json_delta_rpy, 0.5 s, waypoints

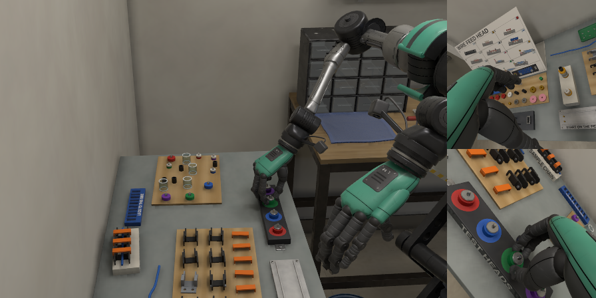R 376 -358 36, 0 0 -100, 100 0 0, 17, tips 15 31 124, 24 64 126, 6 61 125, -10 43 56, -22 42 51. L 564 191 322, 0 0 -100, -100 0 0, 96, tips 15 12 123, 21 -106 124, 4 -106 125, -13 -107 122, -28 -104 102. Base. Camera 1029 693 827, -39 -79 -47, -90 44 0

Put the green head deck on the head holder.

{"right": {"position": {"x": 0.5, "y": 2.5, "z": -0.5}, "rotation": {"roll": 0.7, "pitch": -0.1, "yaw": -60.3}, "grip": 0.02, "thumb": {"thumb_x": 4.7, "thumb_y": 16.9, "thumb_z": -5.0}, "index": {"index_x": -3.0, "index_y": -11.2, "index_z": -4.0}, "middle": {"middle_x": -0.3, "middle_y": -6.4, "middle_z": -2.7}, "ring": {"ring_x": -0.1, "ring_y": 0.3, "ring_z": -0.1}, "little": {"little_x": 0.7, "little_y": -0.9, "little_z": 0.6}}, "left": {"position": {"x": 0.2, "y": 0.2, "z": -0.1}}, "base": {"forward": 0.1, "left": -0.1, "turn_left": 0.0}}
